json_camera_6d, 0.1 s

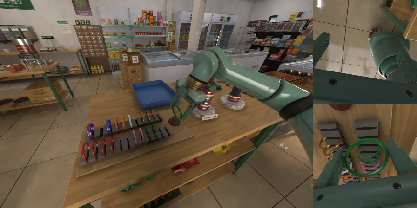R 92 28 442, -34 76 55, 43 65 -63, 70. L -456 122 159, 0 83 55, 94 -19 28, 110. Base. Head -20 34. Camera 420, 0 -83 -56
{"right": {"position": [0.092, 0.028, 0.442], "rotation": [0.838, -0.023, 0.546, 0.427, 0.650, -0.628], "gripper": 0.070}, "left": {"position": [-0.456, 0.122, 0.159], "rotation": [-0.337, -0.518, 0.786, 0.941, -0.190, 0.279], "gripper": 0.110}, "base": [0.000, 0.000, 0.000], "head": [-0.343, 0.591]}

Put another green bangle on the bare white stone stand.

{"right": {"position": [0.142, 0.007, 0.446], "rotation": [0.835, -0.172, 0.523, 0.494, 0.653, -0.574], "gripper": 0.061}, "left": {"position": [-0.456, 0.122, 0.159], "rotation": [-0.337, -0.518, 0.786, 0.941, -0.190, 0.279], "gripper": 0.110}, "base": [0.000, 0.000, 0.000], "head": [-0.343, 0.591]}
